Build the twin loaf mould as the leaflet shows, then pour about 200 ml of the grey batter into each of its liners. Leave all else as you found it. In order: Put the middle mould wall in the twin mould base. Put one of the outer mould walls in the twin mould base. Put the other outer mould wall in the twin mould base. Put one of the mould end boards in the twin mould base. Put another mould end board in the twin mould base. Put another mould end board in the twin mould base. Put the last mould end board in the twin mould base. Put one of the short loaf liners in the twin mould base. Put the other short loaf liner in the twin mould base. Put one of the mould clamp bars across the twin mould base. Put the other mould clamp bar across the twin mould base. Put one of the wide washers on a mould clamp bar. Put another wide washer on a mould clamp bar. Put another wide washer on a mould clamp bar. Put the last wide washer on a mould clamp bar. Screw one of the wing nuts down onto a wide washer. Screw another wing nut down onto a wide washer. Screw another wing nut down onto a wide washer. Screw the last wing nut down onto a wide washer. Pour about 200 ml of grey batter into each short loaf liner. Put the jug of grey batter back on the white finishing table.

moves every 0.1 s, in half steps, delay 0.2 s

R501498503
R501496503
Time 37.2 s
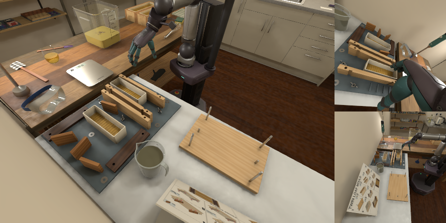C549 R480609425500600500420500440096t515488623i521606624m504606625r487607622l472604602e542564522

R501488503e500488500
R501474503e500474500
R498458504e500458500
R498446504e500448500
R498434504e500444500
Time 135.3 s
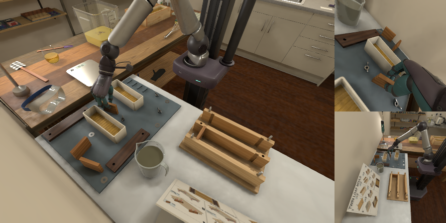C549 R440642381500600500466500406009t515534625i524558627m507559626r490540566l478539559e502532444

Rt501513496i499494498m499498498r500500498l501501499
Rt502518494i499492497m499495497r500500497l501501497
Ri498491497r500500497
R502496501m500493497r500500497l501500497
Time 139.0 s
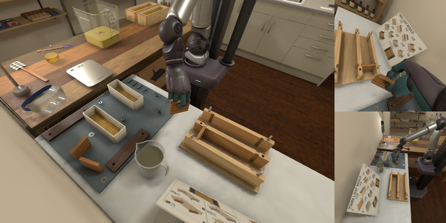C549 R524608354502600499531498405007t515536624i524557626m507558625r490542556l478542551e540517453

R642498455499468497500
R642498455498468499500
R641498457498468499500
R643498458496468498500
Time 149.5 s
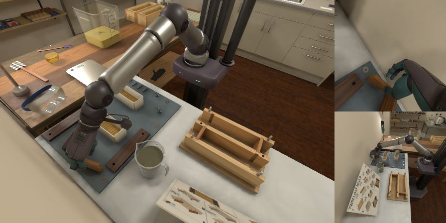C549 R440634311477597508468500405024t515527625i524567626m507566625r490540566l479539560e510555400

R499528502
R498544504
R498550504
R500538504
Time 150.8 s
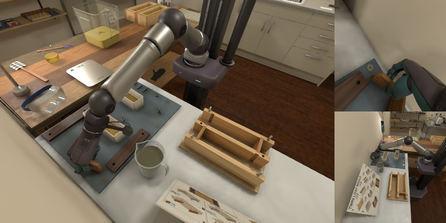C549 R440642311477597508468500405015t515531625i524562626m507562625r490540566l479539560e509558399

Rt500505500i500494500m500495500
Rt500500499i499500500m500495500
Rt501505498i499498499m499499499
Rt501511497i499496498m499497498r500500498l500501498
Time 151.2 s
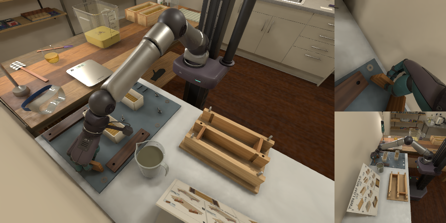C549 R440642311477597507468500405009t515534625i524557626m507558626r490540566l479539560e509558399

Rt501516495i499493497m499496497r500500497l500500497
Rt501516495i499492497m500494497r500500497l501500497
R501496503r500500497l501500497
R501490503t502514495r500500497
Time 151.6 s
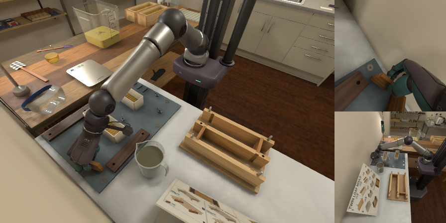C549 R440642311477597508468500405007t515535624i524557625m506558625r490540563l479539557e509558399

R501480503r500500497l500500498
R499472502r500500497l500500498
R499466502
R499474502r500501497l500501498
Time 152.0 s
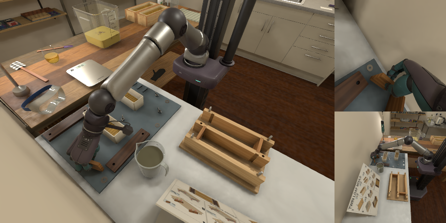C549 R440641311477597508468500405007t515536624i524557625m507558625r490540560l479539555e509557399

hold
R500492504
Rm499493497r500501499l500501499
hold
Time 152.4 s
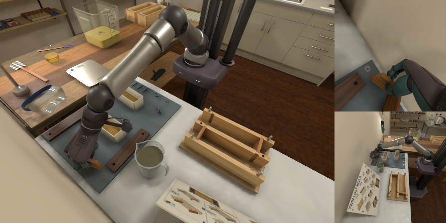C549 R440637311477597508468500405007t515536624i524557625m507558625r490541557l478540552e509556400

hold
R501468503r499502499l500501499
R504434502
R513394501500496500500
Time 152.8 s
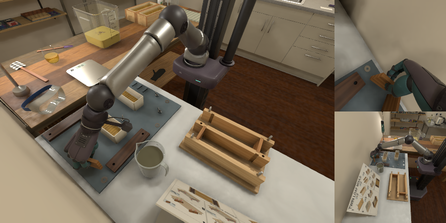C549 R440637311477597508468500405007t515536624i524557625m506558625r490542556l478541551e509556400

R529374503500492500500
R557374504500486500500
R585388505500480500500
R613418504500472500500
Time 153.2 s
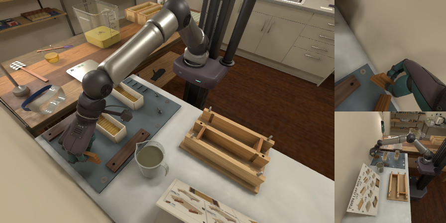C549 R443620311477597507471500404007t515536624i524557625m506558625r490543556l478542551e513549404

R633448503498468499500
R644472504498464499500
R650486504499462497500
R652494505501462498500e543458537
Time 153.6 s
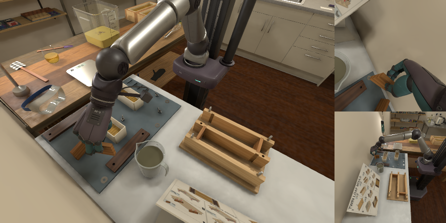C549 R462609311476597502486499401007t515536624i524557625m506558625r490543556l478542551e520538412

R652498505501462498500e540462534
R651498507498462499500e536468532
R652498505498462499500
R651498507499462497500
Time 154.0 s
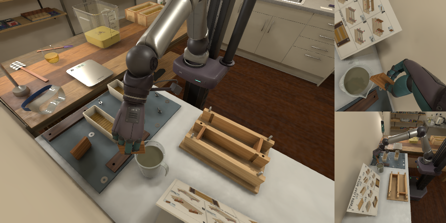C549 R486609311476597497507499400007t515536624i524557625m506558625r490543556l478542551e527532417

R652498505499462497500
R651498507499462497500
R651498507498462499500
R651498507498462499500
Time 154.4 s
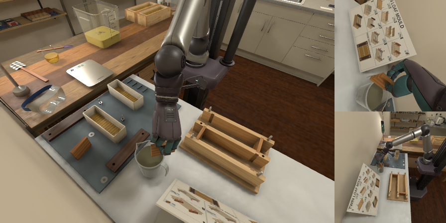C549 R507609311478597493525498403007t515536624i524557625m506558625r490543556l478542551e530529421

R652498505498462499500
R652498505499462497500
R652498505501462498500
R649498506501462498500
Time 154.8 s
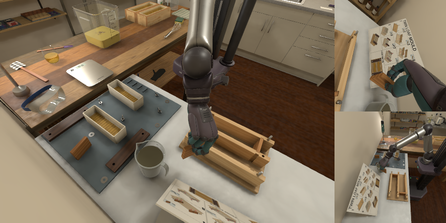C549 R534609311480597487547497412007t515536624i524557625m506558625r490543556l478542551e534527424

R649498506498462499500
R649498506498460499500t501514496i498491497
R650498504498462499500
R650502504499462497500
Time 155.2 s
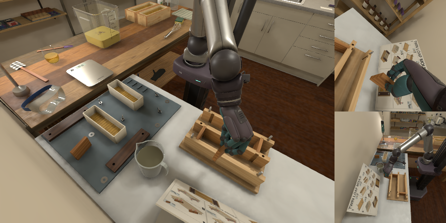C549 R554609312483597484562497421007t515536624i524557625m506558625r490543556l478542551e536527423

R643508505499464497500
R619528506499470497500
R589548505498476499500
R555562503
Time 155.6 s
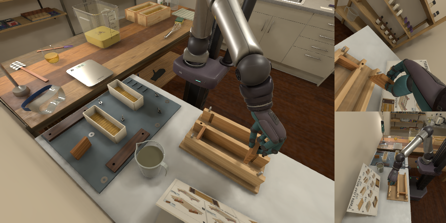C549 R580610312488597480578496437007t514535625i524557625m506558625r490543556l478542551e540529417

R529564503
R514548504500496500500
hold
hold
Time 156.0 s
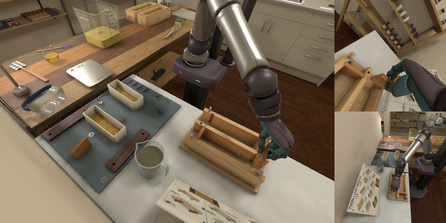C549 R587620312489597479581496442007t514535625i524557625m506558625r490543556l478542551e540533412

hold
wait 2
R501502503500504500500
R501504503501508503500
R501506503
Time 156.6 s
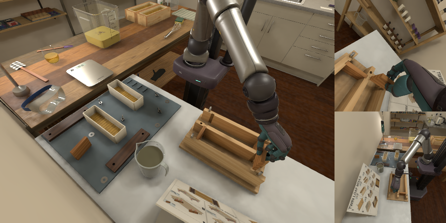C549 R587621312490597479582496442007t514535625i524557625m506558625r490543556l478542551e540533411

R501506503
R501508503
R498510504
R498510504
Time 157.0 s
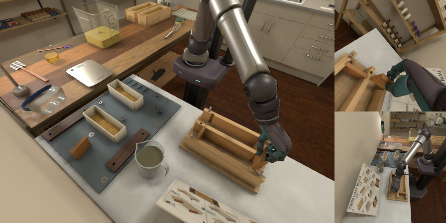C549 R587623312488597480580498440007t514535625i524557625m506558625r490543556l478542551e542533411

R498510504
hold
hold
hold
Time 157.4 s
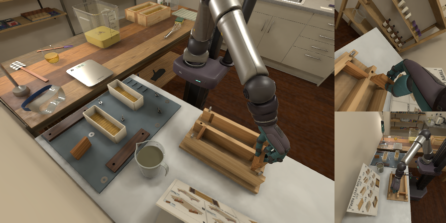C549 R587625312488597480580498440007t514535625i524557625m506558625r490543556l478542551e542534410

hold
R501516503
R501534503
R501550503
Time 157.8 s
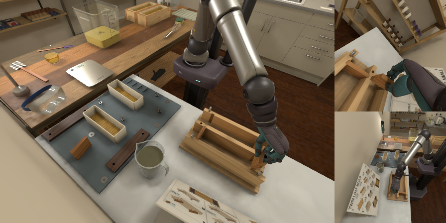C549 R587625312488597480580498439007t514535625i524557625m506558625r490543556l478542551e542534410

R499556502
R498554504
R498550504
R498540504
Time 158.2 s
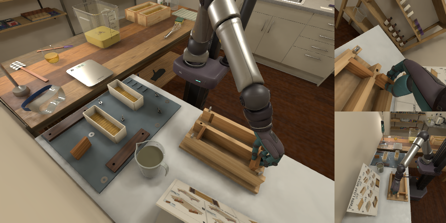C549 R587634312488597480580498439007t514535625i524557625m506558625r490543556l478542551e541537406

R499530502
hold
hold
R500502504
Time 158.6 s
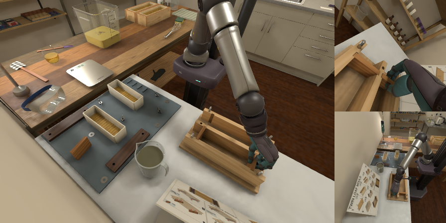C549 R587639312488597480580498440007t514535625i524557625m506558625r490543556l478542551e541539403

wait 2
Rt502511497i499494498m500495498
Rt501504499i500498499m500498499
Rt500499500i500501500m500501500
Rt500497500i500503500m500503500
Rt500495500i500505500m500505500
R499498502t501495500i500507500m500506500r500498504l501498503
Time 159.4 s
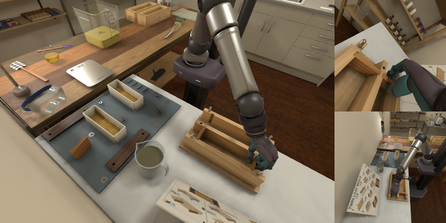C549 R587640312488597480580498440011t514533625i524558625m506559625r490543556l478542551e541539403

Rt501497500i500505500m500503500r500499504l500499503
Rr500498507l501498506
Rl500499504
Rr500500503l500500503
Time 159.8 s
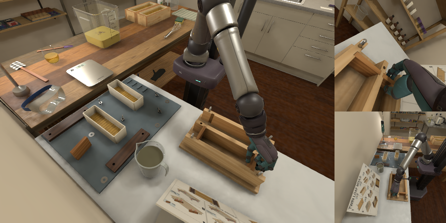C549 R587640312488597480580498440020t515529625i524564625m506564625r490541559l478541554e540539403

Rr500500502l500500502
Rr500500502
Rt500501500
Rr500500501l501500501
hold
R498492504t500498500i500502500m500502500r500500501
R498466504
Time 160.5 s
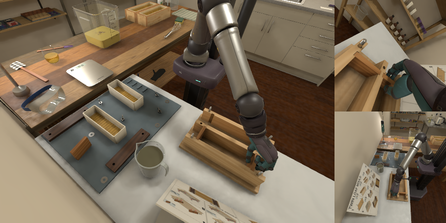C549 R587640312488597480580498440020t515529625i524565625m506564625r490540565l478539559e540539403

R498432504e517472531
R497394503500502500500e523458549
R493368506500506500500e523452559
R478356510501514498500e518448570
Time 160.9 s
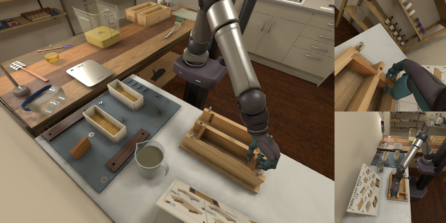C549 R587632312488597480580498439024t515527625i524567625m506566625r490540566l479540559e542536407

R457358519502522496500
R427382530504538495500
R399410540505552493500
R378444549506564492500
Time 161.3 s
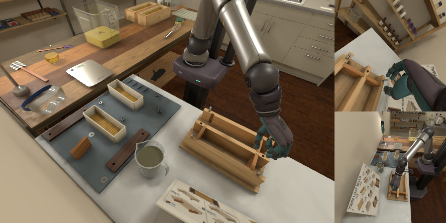C549 R582611314487598482573497431024t515527625i524567625m506566625r490540566l479540559e544528419

R365470552506572490500
R358486554506576490500
R355494552506578490500
R352496549505578489500
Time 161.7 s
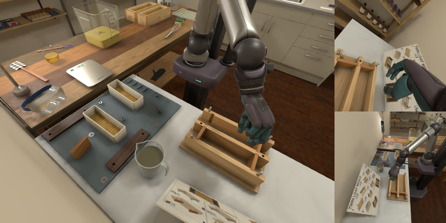C549 R562604321487599490543497410024t515527625i524567625m506566625r490540566l479540559e546522432

R350498543503578488500
R347498540501578487500
R346498536499578487500
R345498533499580487500
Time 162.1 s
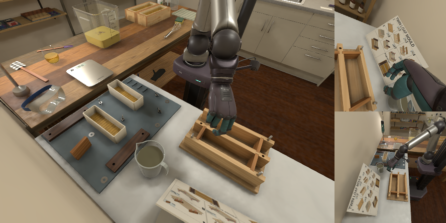C549 R542604328490599497508497400024t515527625i524567625m506566625r490540566l479540559e547520438

R346498531498580488500
R345498529496580490500
R345498524496580490500
R343498519493580491500
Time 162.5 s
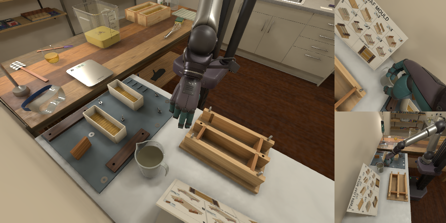C549 R515604333498600499460498408024t515527625i524567625m506566625r490540566l479540559e548519439

R343498512491580490500
R343498508490580492500
R343498508490580494500
R344498506490578494500
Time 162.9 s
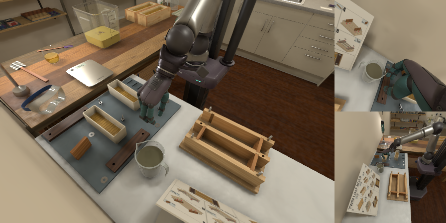C549 R494604334502600496429498430024t515527625i524567625m506566625r490540566l479540559e548521434

R345498503489578495500e485550405
R347498497488578497500
R349498489487578499500
R349498483487578501500
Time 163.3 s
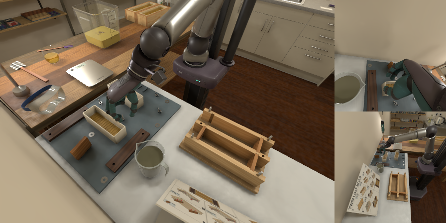C549 R467604334503599488404499471024t515527625i524567625m506566625r490540566l479540559e545529417

R350502481487576501500
R354518480487574501500
R364540482487568501500
R389568486489556500500
